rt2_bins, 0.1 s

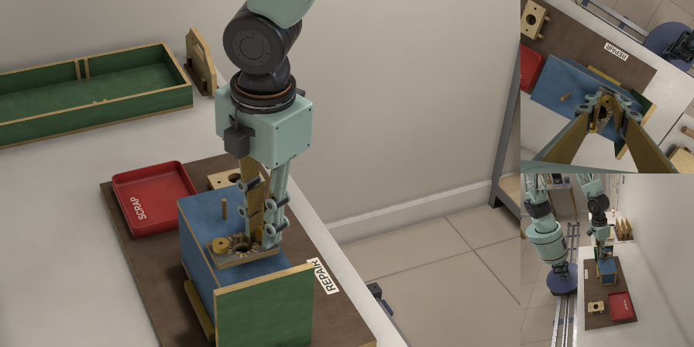R 467 -378 203, 0 0 -100, -38 93 0, 24. Camera 834 547 1094, -29 -73 -62, -93 37 0

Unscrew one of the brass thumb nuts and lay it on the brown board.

0 128 128 128 128 128 160 241
